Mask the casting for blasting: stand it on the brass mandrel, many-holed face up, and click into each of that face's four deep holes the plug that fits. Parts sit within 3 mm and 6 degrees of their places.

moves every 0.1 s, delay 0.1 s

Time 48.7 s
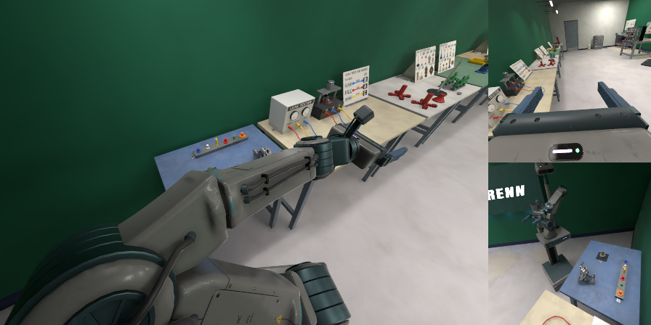C544 R587569342588514545546500411110e471545258

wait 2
R501501502499499501500
R501502504498497501500
R502504507496494502500
R502506510494492504500e516487495
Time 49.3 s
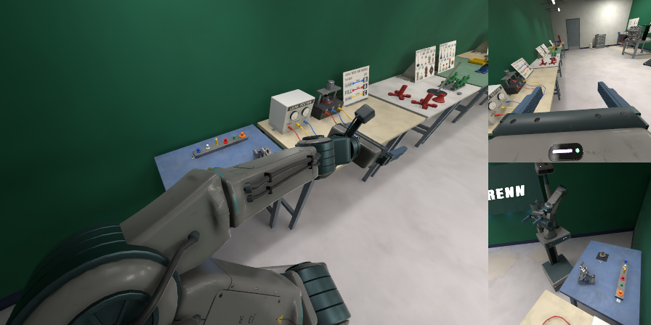C544 R587569344586516548549498413110e473543257

R502508512493490505500e521483493
R502510514492488505500e525482493
R501514516490486505500e529481494
R501518517488483506500
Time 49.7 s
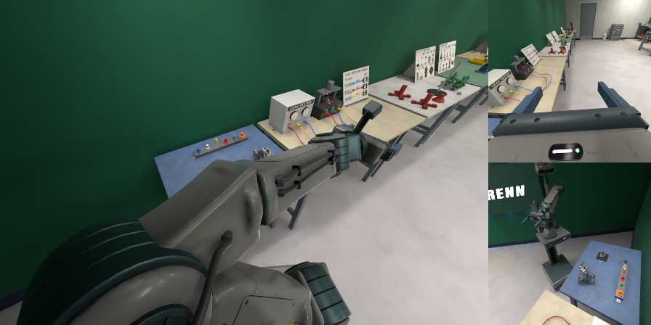C544 R588575351573531561566491425110e483536255

R501522517487481507500
R499526517487480508500
R495528519489480510500
R489529523494482516500
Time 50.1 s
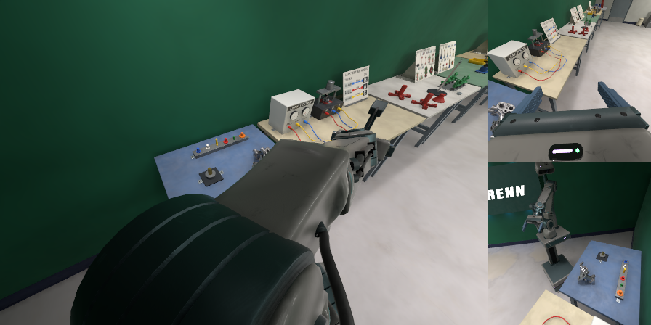C544 R586586359548551572585491449110e501527254

R483528528500486522500
R479527532503489527500e554485514
R476526535504490528500e556488519
R474526536504491528500e553491527
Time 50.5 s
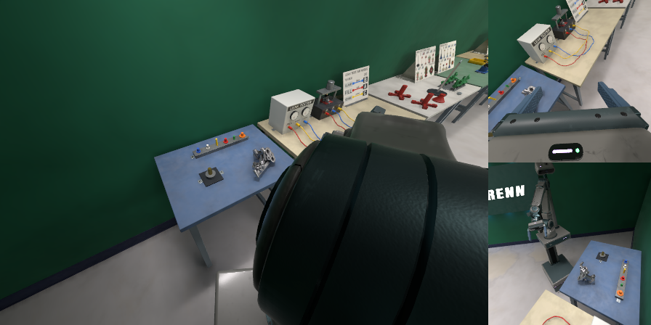C544 R577597372515560579589526464110e522521261

R473527537504492528500e549496534
R472528537503493527500
R473529536502493526500
R473531534502495524500e535508548
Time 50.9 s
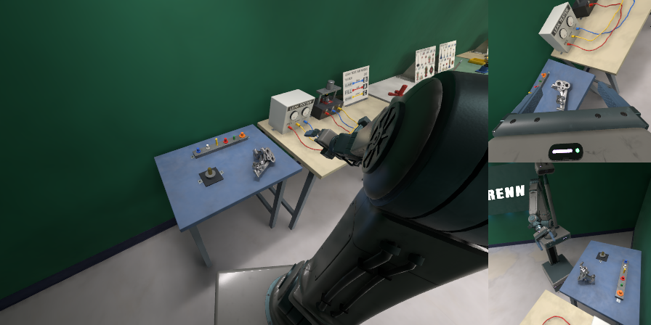C544 R567608385487558581578556472110e541520277

R474533533501496522500e527511552
R473534532500497519500e519515554
R476535530500498517500e514518553
R477536526500499515500e508521551
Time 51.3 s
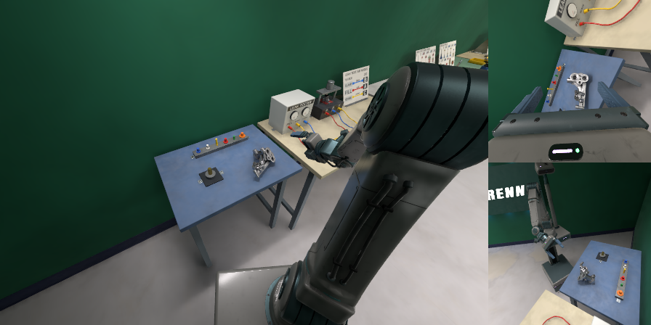C544 R556622399468551580560576476110e551526299

R479537524500500512500e502522549
R480536521499500510500e497523546
R482535518499500508500e493523543
R483533516500501506500e490523538
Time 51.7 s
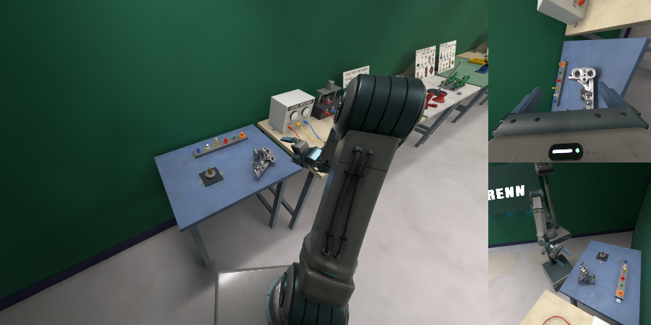C544 R548637408460546579547584475110e550536319

R485531513500501504500e488523534
R487528511500501503500e487521529
R489524509500500502500e487519525
R490521506500500502500e488517520
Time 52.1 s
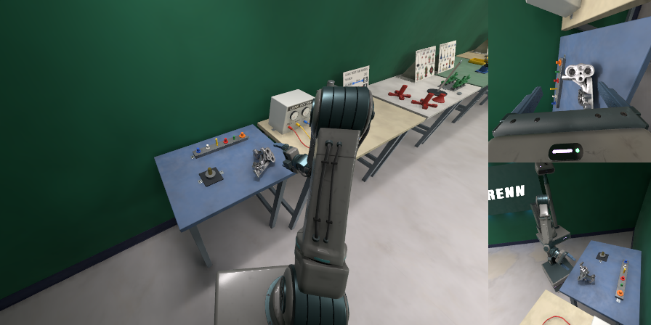C544 R542649413458544580543587474110e545545331

R492517504e490514516
R494513503e492511511
R497508503e494507507
R498504501
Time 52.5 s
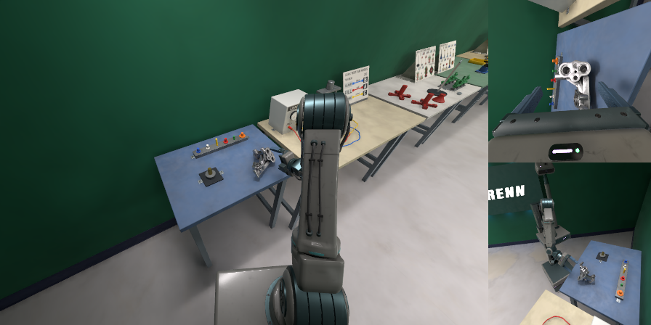C544 R539655415458543580542587474110e541550336

R499501500
hold
hold
R499502500500500500460
R498505500500501500460
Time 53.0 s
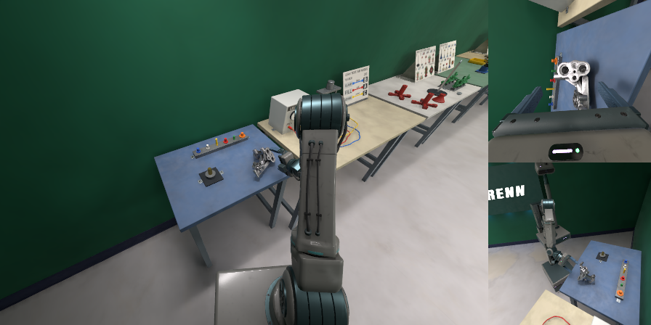C544 R539655414458543580542587474110e541550337

R496511501500501500460
R492516501500501500483
R484523501
R477528503500501500500
